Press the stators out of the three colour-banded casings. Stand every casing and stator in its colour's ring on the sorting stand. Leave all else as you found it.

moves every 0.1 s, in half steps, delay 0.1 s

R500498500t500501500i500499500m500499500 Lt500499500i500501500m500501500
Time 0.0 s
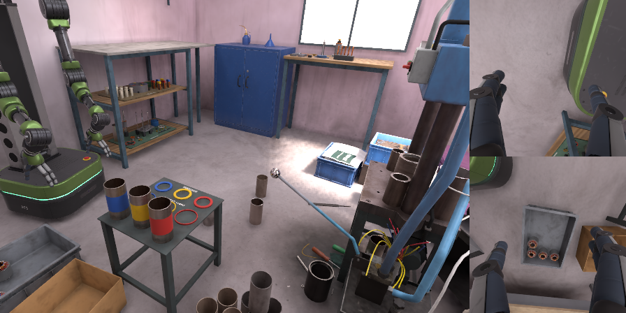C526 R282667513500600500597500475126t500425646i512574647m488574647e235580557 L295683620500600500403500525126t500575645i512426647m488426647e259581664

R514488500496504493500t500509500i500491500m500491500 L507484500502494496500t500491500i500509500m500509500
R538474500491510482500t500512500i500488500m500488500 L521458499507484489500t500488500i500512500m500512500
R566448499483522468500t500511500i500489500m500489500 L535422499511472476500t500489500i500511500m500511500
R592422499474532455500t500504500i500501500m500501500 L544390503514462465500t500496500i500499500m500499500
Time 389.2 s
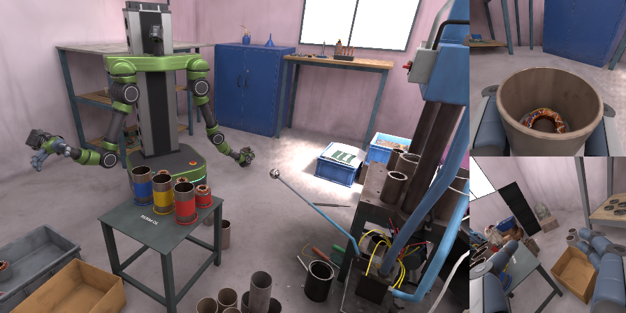C526 R324624483545514412414531460095t500443646i512556647m488556647e324672582 L529742771475506597597501525028t500526643i512480642m488479643e470678689

L546460377507512503500
L543468369506514501500
L539476367503514498500
L536482365502516496500
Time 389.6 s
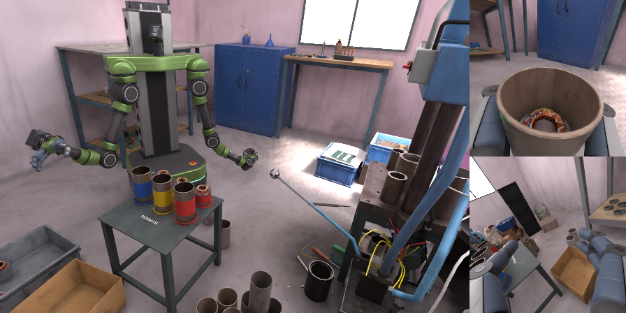C526 R324625483545514412413531461095t500443646i512556647m488556647e324672582 L536736752482500598598503518028t500526643i512481642m488480643e464680682

L535484363500518493500
L535488363499520491500
L533490364497522488500
L533494364495524489500
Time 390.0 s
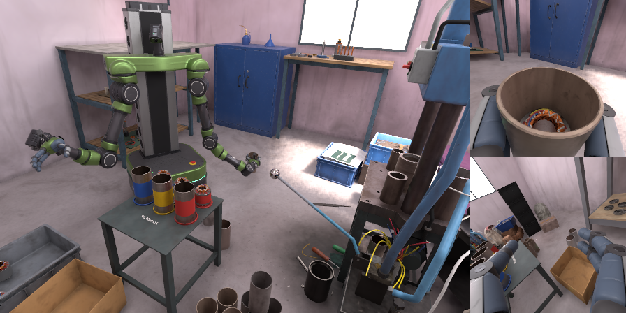C526 R324625483545514412413531461095t500443646i512556647m488556647e324672582 L541734730492498600600499508028t500526643i512481642m488480643e461681677

L535498363494528490500
L536500362492532491500
L537504363491536494500
L538506365490538495500
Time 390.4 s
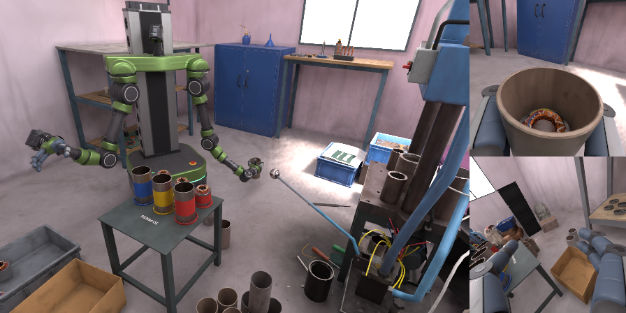C526 R324625483545514412413531461095t500443646i512556647m488556647e324672582 L546735708507499600600494493028t500526643i512481642m488480643e461681672

L539510367488540500500
L541512366488542503500
L540514364491544508500
L538516368492544510500
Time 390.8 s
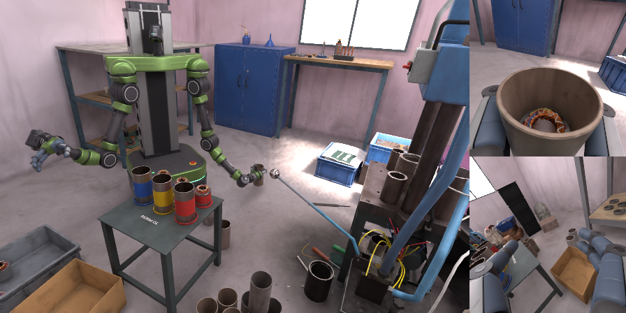C526 R324625483545514412414531461095t500444646i512556647m488556647e324672582 L552738686529503596596494471028t500526643i512481642m488480643e461680668

L532516381493540511500
L526518401494534513500
L518522434495522510500
L511528465
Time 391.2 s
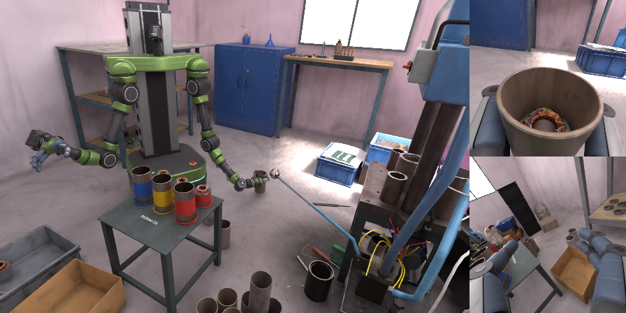C526 R324625483545514412414531461095t500443646i512556647m488556647e324672582 L557741668548506588588499452028t500526643i512481642m488480643e463680664

L506530487
L505526497
L502520499
L503518501t500477491i500510498m500512497
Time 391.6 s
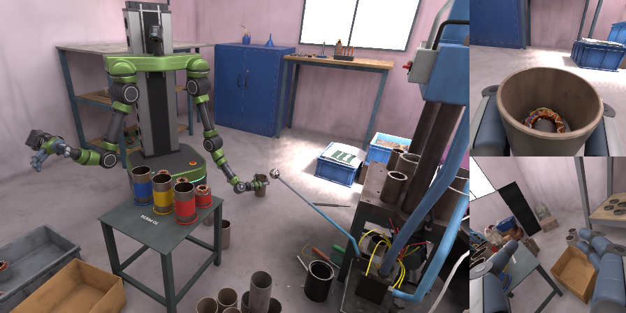C526 R324625483545514412414531460095t500443646i512556647m488556647e324672582 L558746665551506586586500449028t500526643i512481642m488480643e468678660

Lt500492498i500504499m500504499
Lt500501500i500499500m500499500
Lt500502500i500498500m500498500
Lt500502500i500497500m500497500
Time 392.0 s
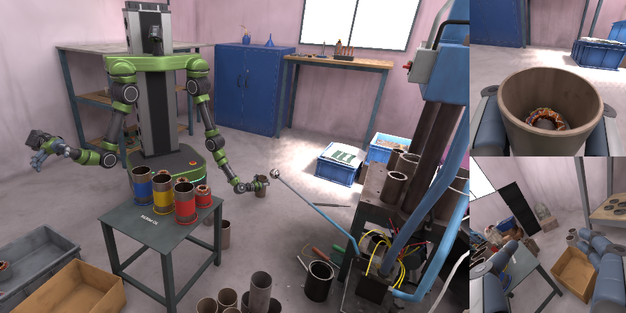C526 R324625483545514412414531460095t500443646i512556647m488556647e324672582 L559748665551507586586500449033t500529644i512479642m488478643e471676657

L499504498497500502500t500502499i500497500m500497500
Lt500512501i500485503m500485502
Lt500525501i500472504m500472503
Lt500522501i500466502m500467501
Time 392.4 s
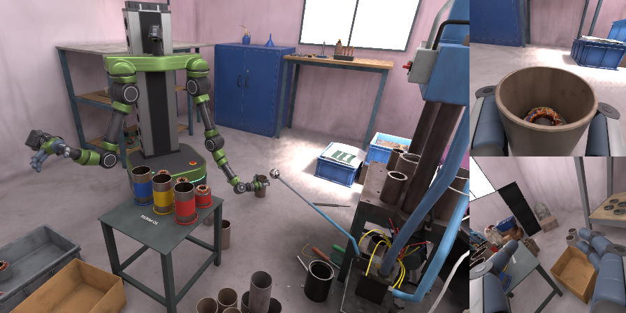C526 R324625483545514412414531461095t500443646i512556647m488556647e324672582 L559748665551508585586500449049t500535644i512469644m488469645e470676658

Lt500513500i500469499m500477500
Lt500504500i500487499m500494500
Li500502500m500503500
Li500509501
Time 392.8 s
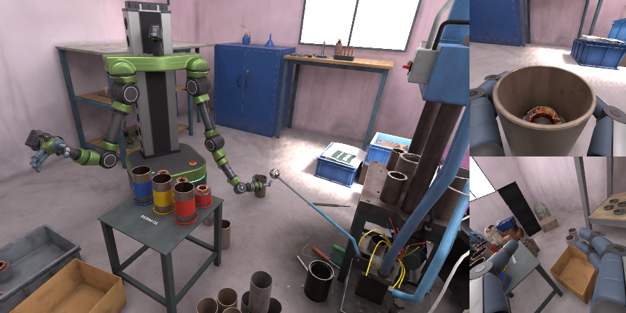C526 R324625483545514412414531461095t500443646i512556647m488556647e324672582 L559748665551509586586500449095t500553645i512438645m488443646e471676658

Li500508501m500503500
Li500505501
hold
hold
R523494514492508510500t500503500i500497500m500498500 L497500495t500508500i500492500m500493500
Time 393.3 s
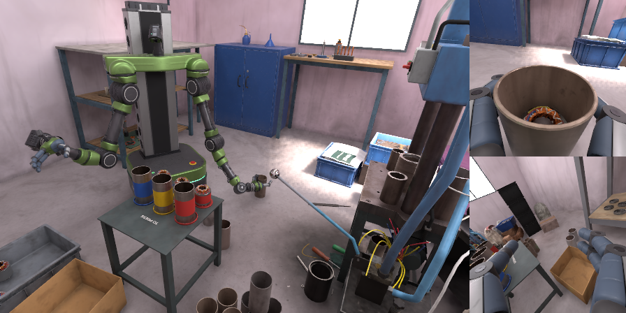C526 R324625483545514412414531461095t500443646i512556647m488556647e324672582 L558748665551509586586500449089t500553645i512447646m488447646e470677658

R550490528484516520500t500514501i500489501m500489501 L493498488t500509500i500491500m500492500
R581488546474526530500t500505500i500496500m500496500 L487498480
R595484558469532533500t500517499i500486500m500486500 L481496469
R594484557470532535500t500494499i500504499m500504499 L473494453
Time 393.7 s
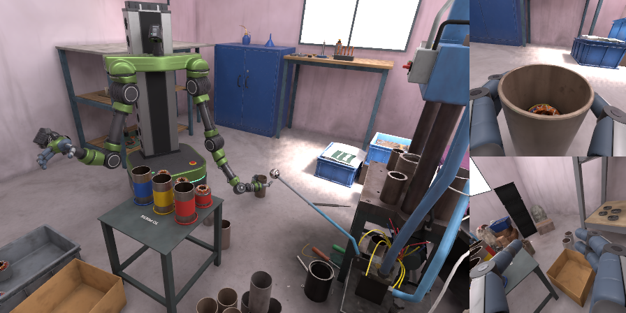C526 R330624486538512408409521465080t500452646i512549647m488549647e329675587 L558748664551509586586500449103t500561645i512440647m488440646e470677657

R583484550472528531500 L463490433
R555488532482518521500i500508500 L446478406
L437460388498496497500
R510496508496502505500m500501500 L454422399486484490500
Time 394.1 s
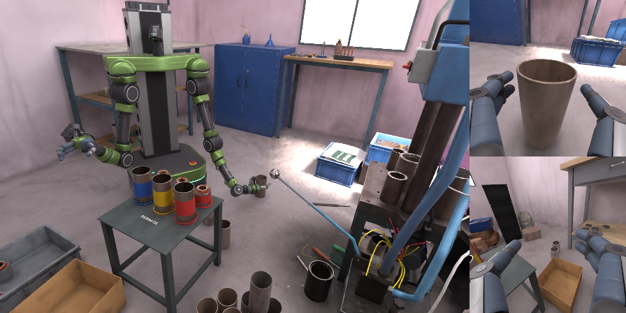C526 R343622493521503402402500479087t500448646i512552646m488552647e341680599 L552747654551509586586500449105t500562645i512439647m488440646e468676654

R502498503 L480386427474470481500
L500378455466464479500
R498498501500500500500 L506392472469466481500
L505428485479478489500
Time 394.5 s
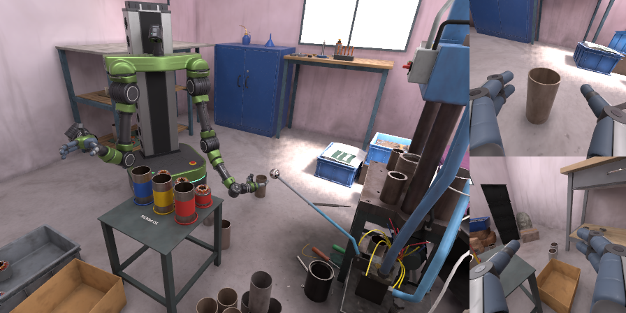C526 R345622494520502402402498480090t500446646i512553647m488553646e342681601 L547732641541515590591488460105t500562645i512439647m488439646e463677653

L503462493490488495500
hold
L502496499
hold
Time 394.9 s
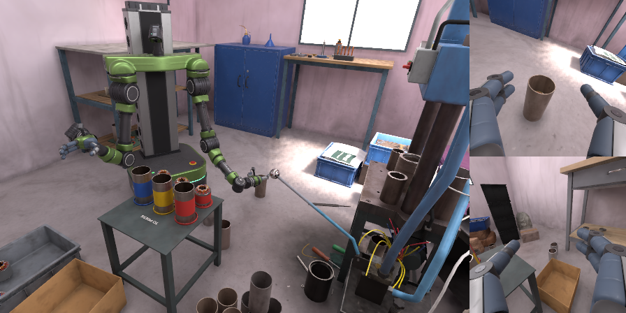C526 R344622494520502402402498480090t500446645i512553647m488553646e342681600 L547724639533522592594481470105t500562645i512439647m488439646e463677653

hold
B500500502
B500500506
R501498502 B500500512
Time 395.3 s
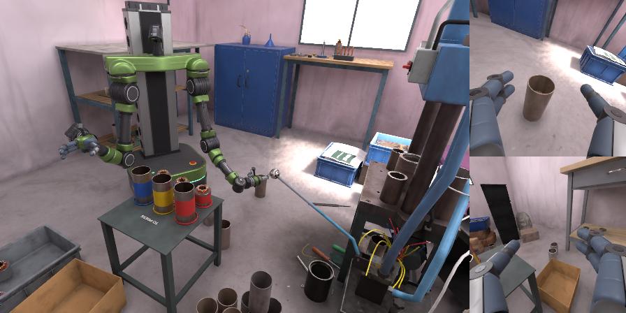C526 R345622494520502402402498480090t500446645i512553647m488553646e342681600 L547724639533522592594481471105t500562645i512439647m488439646e463677653

B500500519
B500500526
B500500533
B500500539
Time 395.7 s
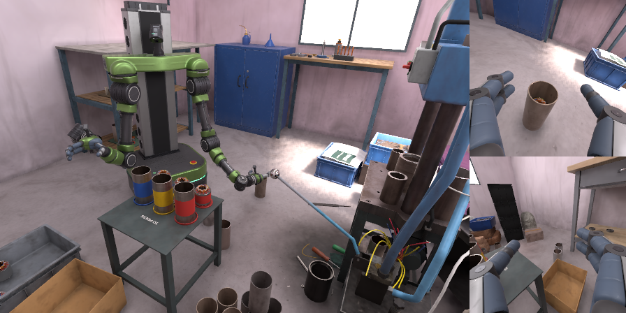C526 R352622492524502403403498476090t500446645i512553647m488553646e345681598 L548724645529522593595481475105t500562645i512439647m488439646e464677657

B500500545
B500500551
B500500557
B500500562
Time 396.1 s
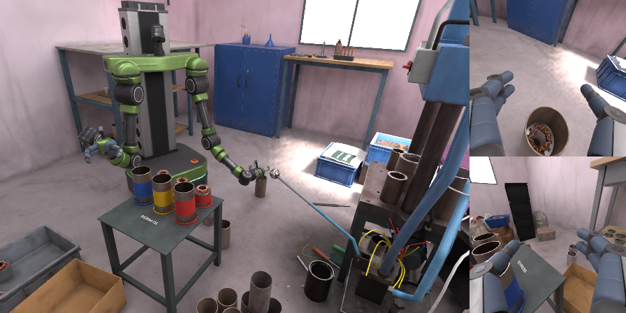C526 R376622489537502407407498463090t500446645i512553647m488553646e354681594 L549724668516522596597481488105t500562645i512439647m488439646e464677667

B500500566
B500500570
B500500575
B500500578
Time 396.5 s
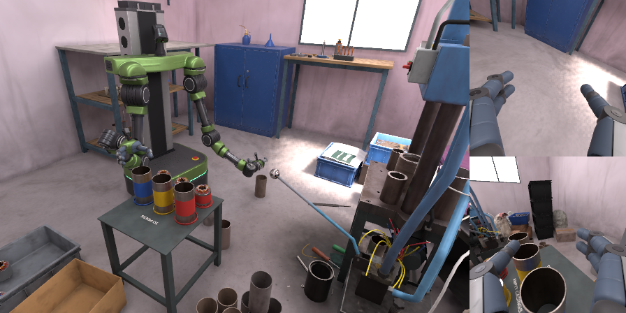C526 R405622490552502415415498448090t500446645i512553647m488553646e368681589 L546724695500522598598481504105t500562645i512439647m488439646e462677682

B500500581
B500500583
B500500586
B500500587
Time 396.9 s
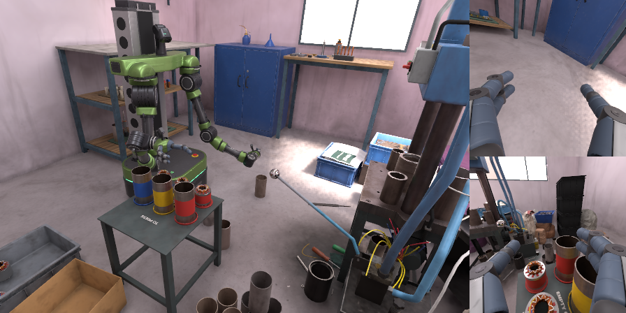C526 R449622501572502431431498428090t500446645i512553647m488553646e386681587 L533724735475522594594481529105t500562645i512439647m488439646e456677699

B500500588
B500500588
B499500588
B499500587
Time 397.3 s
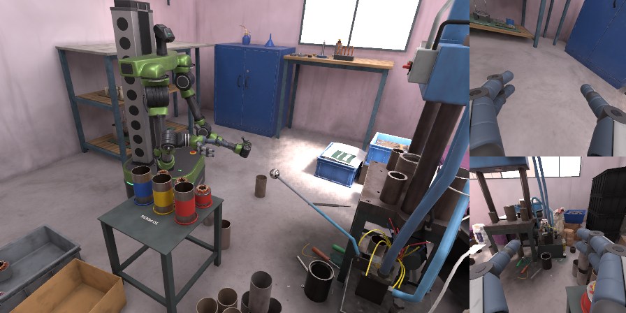C526 R489622522588502452452498412090t500446645i512553647m488553646e406681589 L510724771452522585583481552105t500562645i512439647m488439646e445677716

B500500585
B500500584
B500500582
B500500579
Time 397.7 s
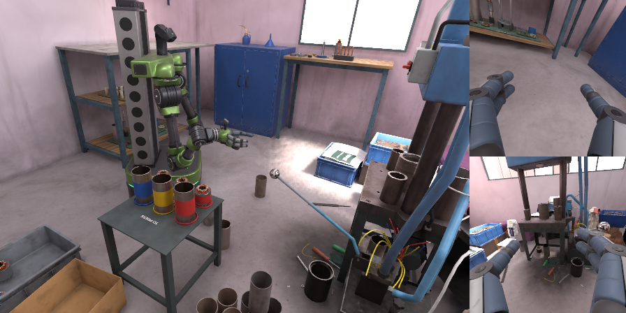C526 R521622553597502475475498403090t500446645i512553647m488553646e424681597 L479724798432522570567481571105t500562645i512439647m488439646e430677729

B500500575
B500500572
B500500568
B500500563
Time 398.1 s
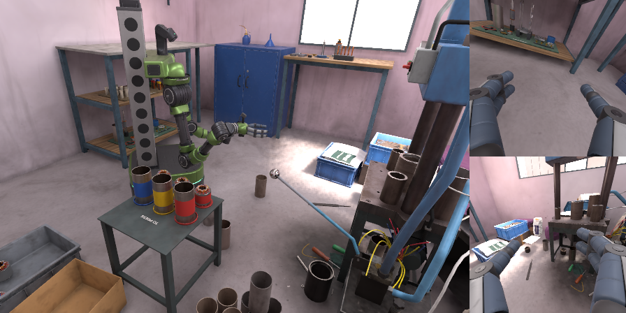C526 R542622585600502497497498400090t500446645i512553647m488553646e438681607 L447724816418522553550481585105t500562645i512439647m488439646e415677737

B500500558
B500500552
B500500547
B500500541
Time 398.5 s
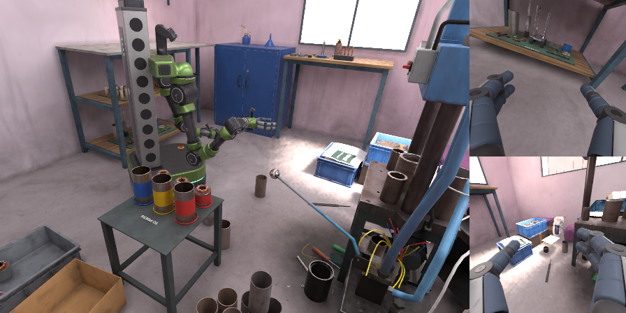C526 R554622614599502514514498401090t500446645i512553647m488553646e447681617 L420724824410522538534481592105t500562645i512439647m488439646e402677741

B500500535
B500500528
B500500521
B500500515
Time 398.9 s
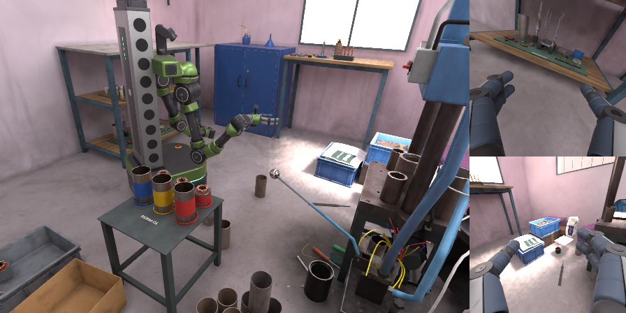C526 R558622632597502525525498403090t500446645i512553647m488553646e452681624 L403724827407522529525481595105t500562645i512439647m488439646e393677742

B500500508
hold
hold
R505526504488494496500
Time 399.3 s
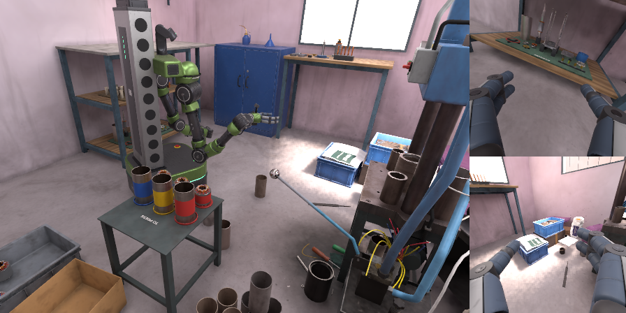C526 R559622637596502528528498404090t500446645i512553647m488553646e453681626 L399724827406522526522481596105t500562645i512439647m488439646e391677742

R513556509474488493500
R525598513454482486500
R532628513439476482500
R534650509431470477500
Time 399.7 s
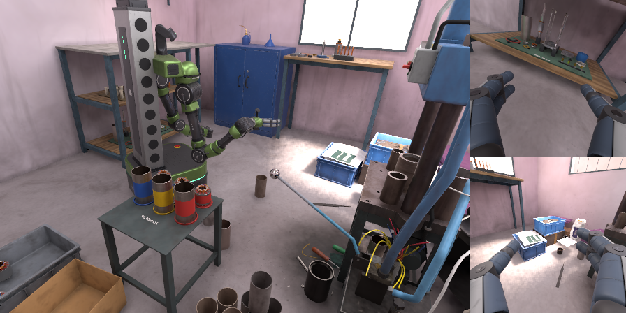C526 R562631638594503533533482407090t500446645i512553647m488553646e452681626 L399724827406522526522481596105t500562645i512439647m488439646e391677742

R529658505429466476500
R524662501429462476500
R518664498430458478500
R508664495431454480500
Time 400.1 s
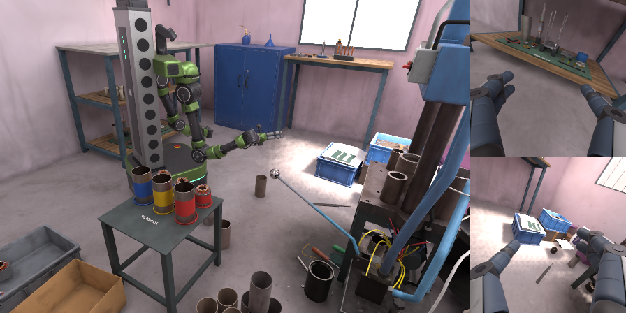C526 R567657639587507548543444429090t500446645i512553647m488553646e452681626 L399724827406522526522481596105t500562645i512439647m488439646e391677742

R501664490432452481500
R493664485434450485500
R485664479436446488500
R476660473438444492500
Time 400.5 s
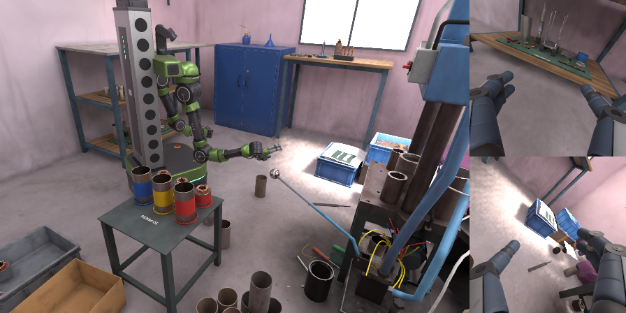C526 R567680638576517563549422462090t500446645i512553647m488553646e456680625 L399724827406522526522481596105t500562645i512439647m488439646e391677742

R469656465440440495500
R459652457441438499500
R451646448441436504500
R441638440444436509500
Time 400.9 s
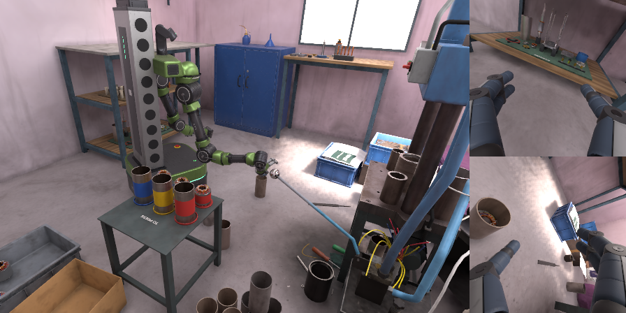C526 R561710632551541575551415512090t500446645i512553647m488553646e461679623 L399724827406522526522481596105t500562645i512439647m488439646e391677742

R436628432446436512500
R430618421447436517500
R425606415449434520500
R420594406449434525500
